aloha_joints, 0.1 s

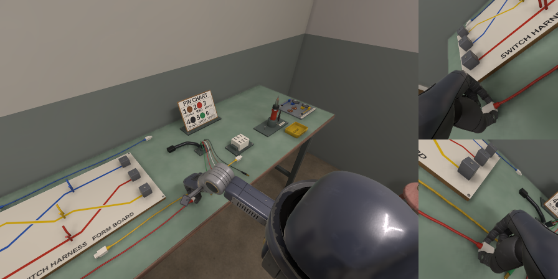R joints 89 35 -95 105 27 -63 14, 460 -293 17, 0 0 -100, 100 1 0, 4, tips 15 32 125, 16 60 126, 6 44 69, -10 40 61, -21 40 55. L joints -43 20 80 105 4 -79 -41, 456 310 17, 0 0 -100, -100 -1 0, 4, tips 15 -34 124, 16 -62 125, 6 -44 72, -10 -40 64, -21 -39 57. Torso joints 582. Base. Head -41 39. Camera 97 -56 654, 59 -50 -63, -65 -76 0
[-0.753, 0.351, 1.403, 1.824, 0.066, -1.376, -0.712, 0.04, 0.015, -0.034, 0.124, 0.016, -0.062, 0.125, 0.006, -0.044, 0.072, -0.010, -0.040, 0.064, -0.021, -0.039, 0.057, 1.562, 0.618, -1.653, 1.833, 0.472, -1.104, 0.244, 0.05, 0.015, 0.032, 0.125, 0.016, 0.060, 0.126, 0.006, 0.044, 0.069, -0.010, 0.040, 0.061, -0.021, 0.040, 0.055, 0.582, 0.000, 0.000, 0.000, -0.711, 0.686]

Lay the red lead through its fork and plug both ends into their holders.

[-0.669, 0.414, 1.335, 1.840, 0.019, -1.435, -0.733, 0.00, 0.016, -0.051, 0.118, 0.018, -0.046, 0.119, 0.006, -0.044, 0.069, -0.010, -0.040, 0.061, -0.020, -0.039, 0.056, 1.496, 0.640, -1.588, 1.857, 0.483, -1.164, 0.279, 0.00, 0.017, 0.051, 0.119, 0.019, 0.042, 0.120, 0.006, 0.044, 0.067, -0.010, 0.040, 0.058, -0.021, 0.040, 0.053, 0.582, 0.000, 0.000, 0.000, -0.711, 0.686]
